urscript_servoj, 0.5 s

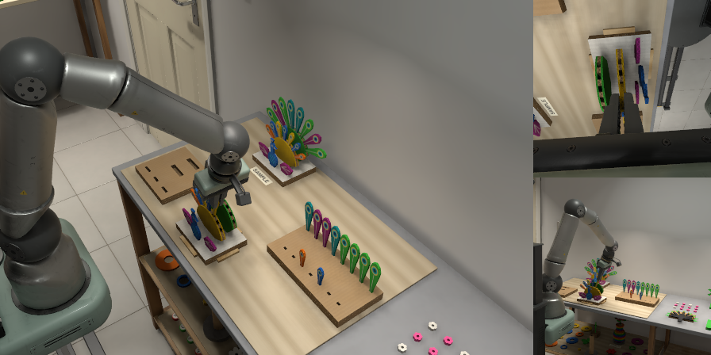R joints 50 13 30 120 14 57 -118, 413 -86 160, 0 33 -95, -100 0 0, 5. Torso joints 463. Camera 12 -855 971, 43 62 -65, 82 -58 0
servoj([0.8755, 0.2193, 0.5268, 2.0950, 0.2398, 0.9890, -2.0656])
rq_move(245)
set_torso([0.463])

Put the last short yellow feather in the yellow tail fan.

servoj([0.8639, 0.2376, 0.5276, 2.1101, 0.2357, 0.9541, -2.0585])
rq_move(241)
